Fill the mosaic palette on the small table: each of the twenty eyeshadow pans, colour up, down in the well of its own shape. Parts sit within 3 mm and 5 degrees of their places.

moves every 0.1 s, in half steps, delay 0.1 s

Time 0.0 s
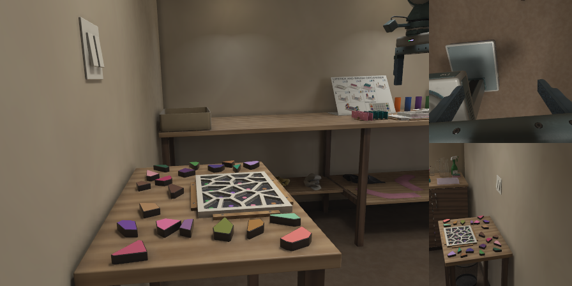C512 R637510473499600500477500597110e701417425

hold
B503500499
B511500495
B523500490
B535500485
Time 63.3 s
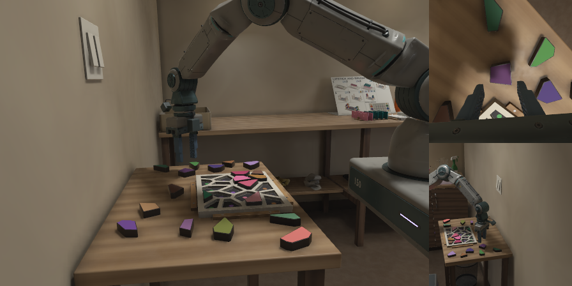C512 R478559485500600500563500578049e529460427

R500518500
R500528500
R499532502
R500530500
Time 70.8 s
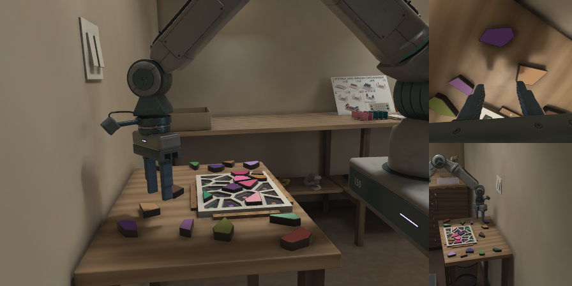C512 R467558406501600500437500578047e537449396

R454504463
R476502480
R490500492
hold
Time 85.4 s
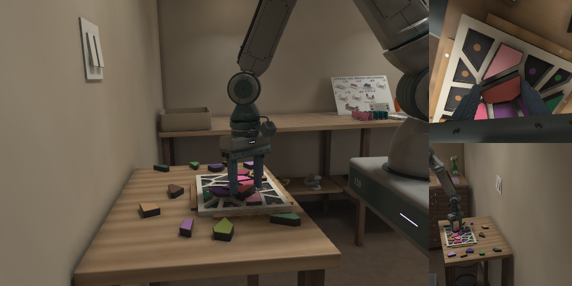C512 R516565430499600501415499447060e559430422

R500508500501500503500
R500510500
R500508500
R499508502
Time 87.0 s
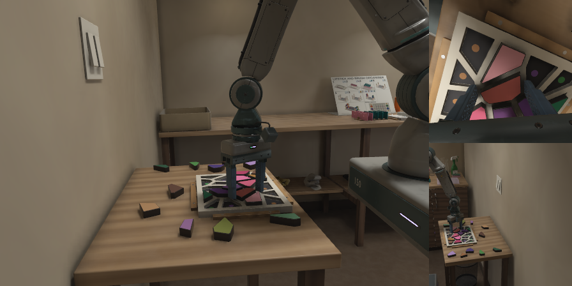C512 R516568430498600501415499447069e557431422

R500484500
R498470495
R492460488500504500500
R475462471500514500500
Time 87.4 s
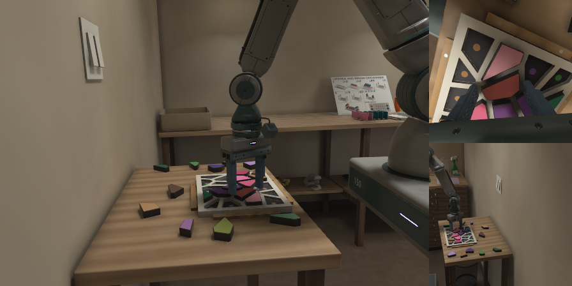C512 R516564430498600501415499447068e559430421

R459472452501524498500
R441486430499532497500
R428496414498538499500
R422502407498542499500
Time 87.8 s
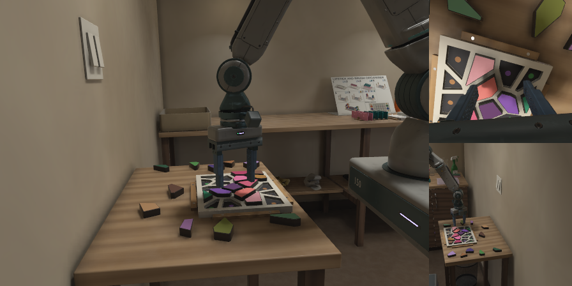C512 R508558420499600501408499461068e560429414

R421502405498544499500
R427502412500540500500
R435504423500536500500
R453506443498526499500
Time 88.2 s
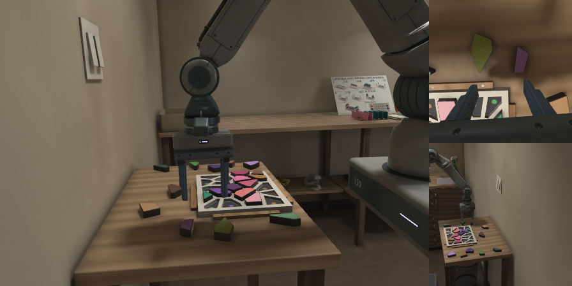C512 R489559399500600501400500494068e548437400

R471504465498516499500
R487502484500508500500
R496500494
hold
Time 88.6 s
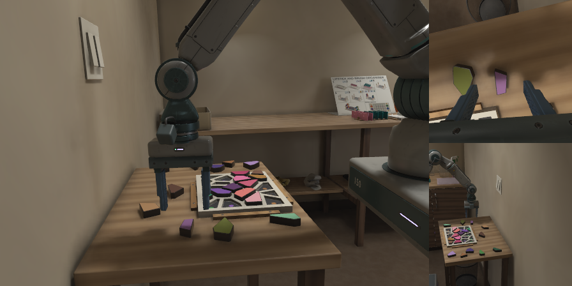C512 R484559392500600500400500505068e546440397

hold
hold
hold
R500508500500500500465
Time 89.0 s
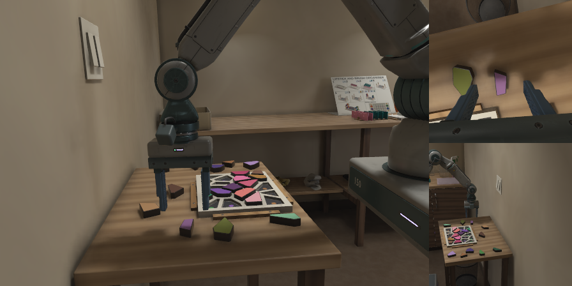C512 R484559392500600500400500505068e546440397

R500518500
R500528500
R500532500e486516492
R500532500e486516492
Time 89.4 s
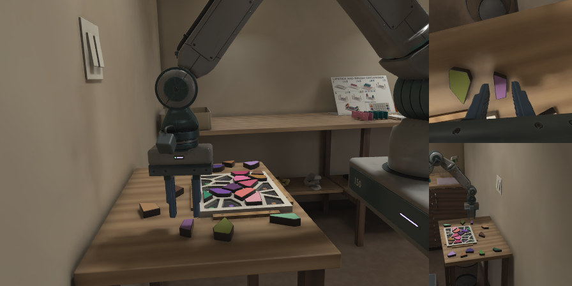C512 R484564392500600500400500505033e544441397

R500528500e487512495
R501520503e490510498
R499514502e494506500
Re496504500
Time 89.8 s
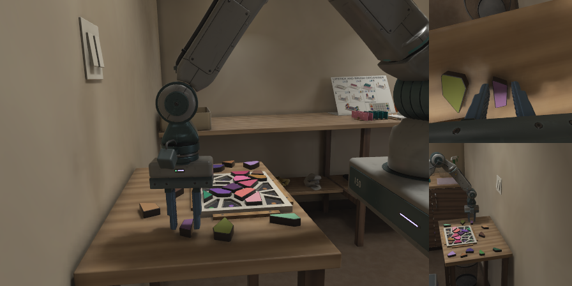C512 R484569392500600500400500505033e541444396

R500502500
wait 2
R500500500499500502482
hold
R500500500500500500500
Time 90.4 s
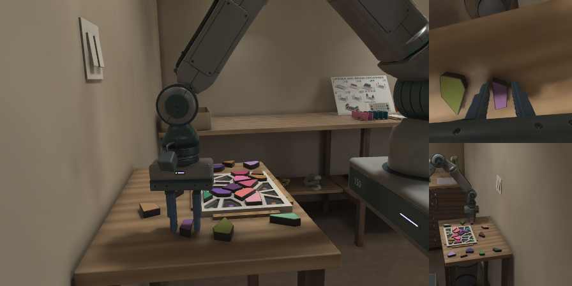C512 R484569392500600500400500505028e541445396

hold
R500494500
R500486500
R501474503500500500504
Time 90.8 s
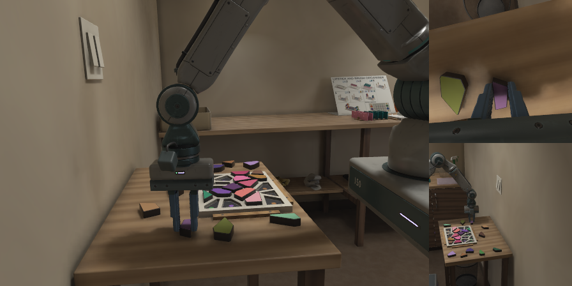C512 R484569392500600500400500505022e541445396

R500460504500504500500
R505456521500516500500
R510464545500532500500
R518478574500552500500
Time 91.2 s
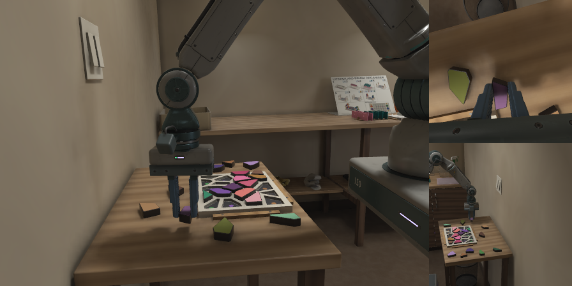C512 R484562394500600500401500510022e545440397

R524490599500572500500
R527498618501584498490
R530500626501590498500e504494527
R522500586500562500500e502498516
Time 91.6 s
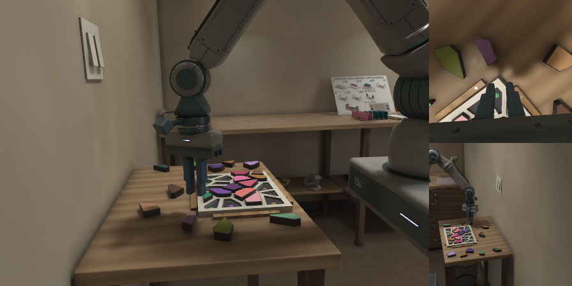C512 R489559414500600500417500556013e548437403

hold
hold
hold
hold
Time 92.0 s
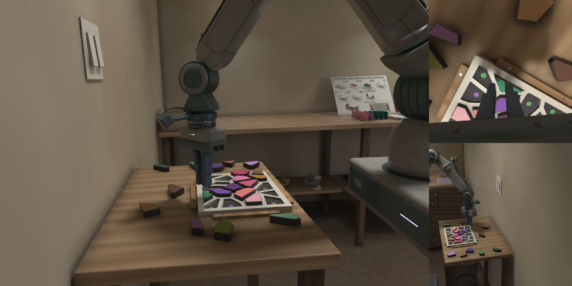C512 R492559424499600500436500577013e549436405

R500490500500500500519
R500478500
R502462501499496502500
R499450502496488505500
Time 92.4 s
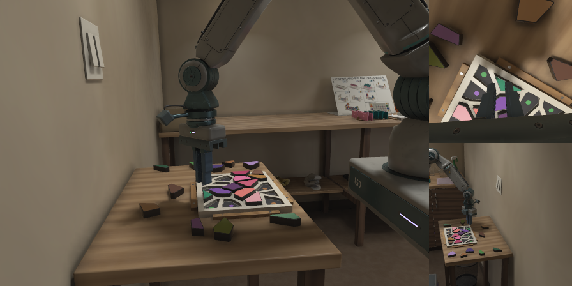C512 R492557425500600500436500577013e550435405

R500442504491470507500
R501442509485454511500
R505452510477436515500
R506464513470422516500
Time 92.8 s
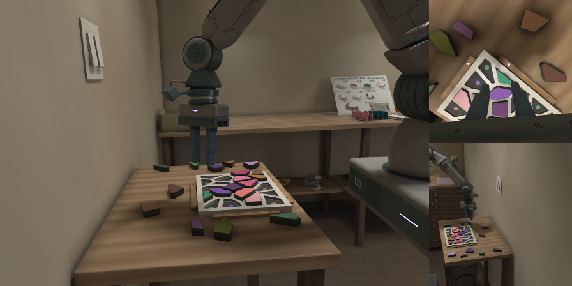C512 R492545425495600493421500562032e558430411

R508478514467416513500
R512490513465416508500e480520563
R515498512463416501500
R516498513463414496500
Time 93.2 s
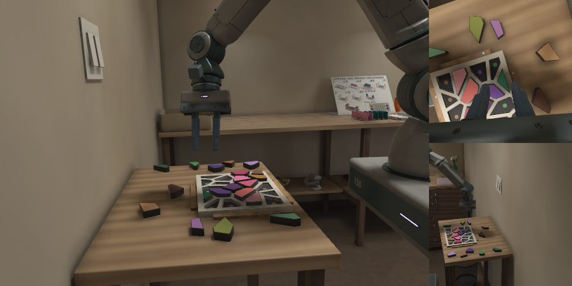C512 R494540428498595468400500507032e560430425

R519496518465414491500
R522496521468418488500
R520500521474424484500
R519502518479434483500
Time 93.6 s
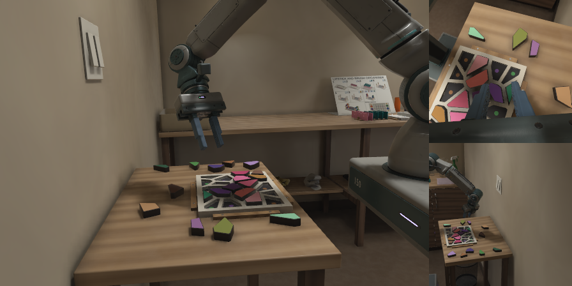C512 R498539432529583453415500447032e549441436

R512502513486454486500
R507502509493472491500
R505500504498486495500
R502500501499496497500
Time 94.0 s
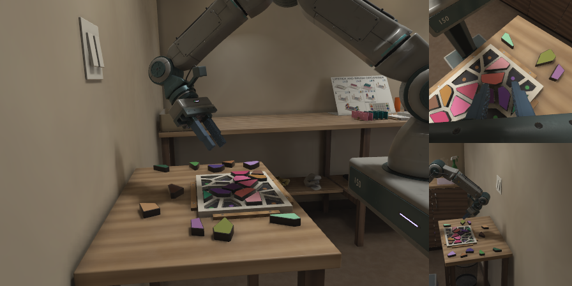C512 R501540435553574459440499420032e541450440

R500500500
hold
R500500500500502500500
R501500498501510503500
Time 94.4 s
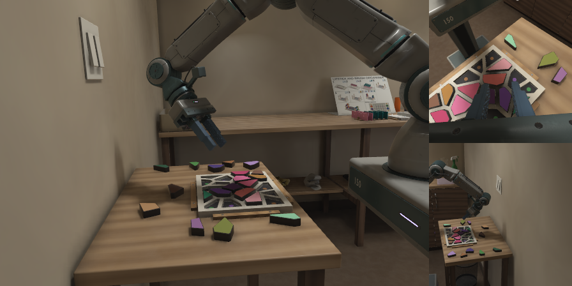C512 R501540435555573460442499419032e540450440

R501500498503520503500
R501500498507538505500e524474499
R499502497508558507500
R499502497512572509500
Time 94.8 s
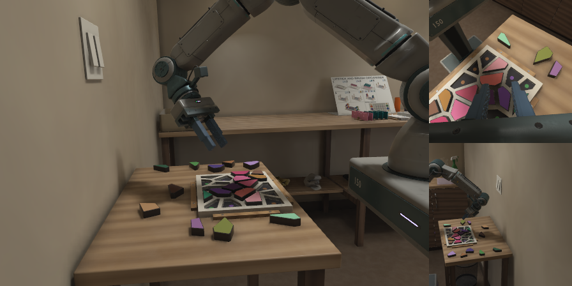C512 R501540434547575454430500429032e543447440

R498502499514582508500
R497502501517586507500
R499502504518586503500
R500500506517586500500
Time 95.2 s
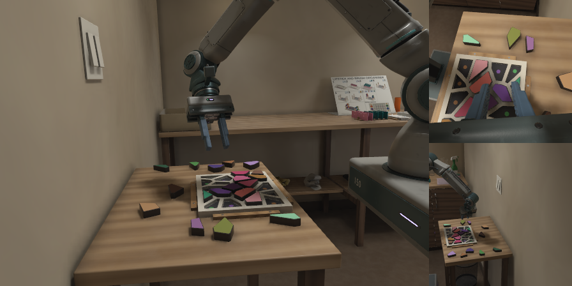C512 R501541434511582445402500480032e555437439

R502500507518586498500
R505502510517586494500
R505502510516584491500
R506502511515584489500
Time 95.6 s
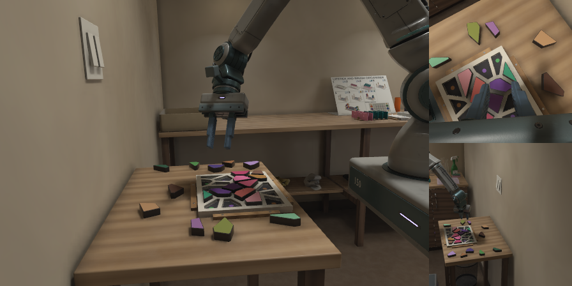C512 R501541436480589459410500543032e567427431

R508502512514586486500
R511502511510586485500
R511500511508586484500
R513500510505586483500
